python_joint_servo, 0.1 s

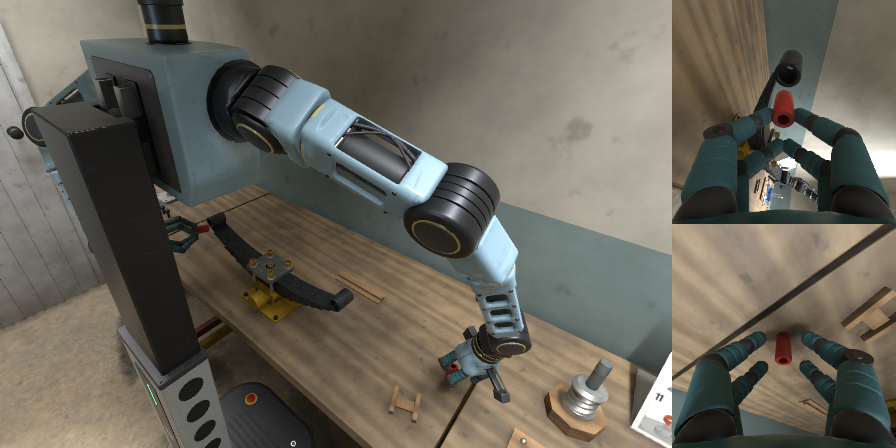R joints 38 73 -102 61 -31 32 -20, 302 -530 65, 17 24 -96, -82 57 0, 35, tips 19 -26 131, 19 26 131, -19 26 131, -19 -26 131. L joints -54 50 -43 91 -136 -73 -22, 118 242 176, 92 -35 -15, 16 0 99, 17, tips 19 16 130, 19 -17 131, -19 -6 127, -19 5 127. Torso joints 931. Base. Camera -245 -627 740, 64 56 -52, 66 -75 2
right.servo_j([0.665, 1.281, -1.777, 1.071, -0.533, 0.554, -0.341])
right.gripper.move(0.035)
right.move_thumb(0.019, -0.026, 0.131)
right.move_index(0.019, 0.026, 0.131)
right.move_middle(-0.019, 0.026, 0.131)
right.move_ring(-0.019, -0.026, 0.131)
left.servo_j([-0.946, 0.877, -0.756, 1.581, -2.382, -1.275, -0.392])
left.gripper.move(0.017)
left.move_thumb(0.019, 0.016, 0.130)
left.move_index(0.019, -0.017, 0.131)
left.move_middle(-0.019, -0.006, 0.127)
left.move_ring(-0.019, 0.005, 0.127)
torso.move(0.931)
base.move(0.000, 0.000, 0.000)

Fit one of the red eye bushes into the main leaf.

right.servo_j([0.666, 1.282, -1.777, 1.072, -0.533, 0.554, -0.340])
left.servo_j([-0.875, 0.730, -0.783, 1.419, -2.363, -1.436, -0.416])
left.gripper.move(0.002)
left.move_thumb(0.019, 0.001, 0.124)
left.move_index(0.019, 0.009, 0.118)
left.move_middle(-0.019, 0.007, 0.120)
left.move_ring(-0.019, -0.008, 0.119)
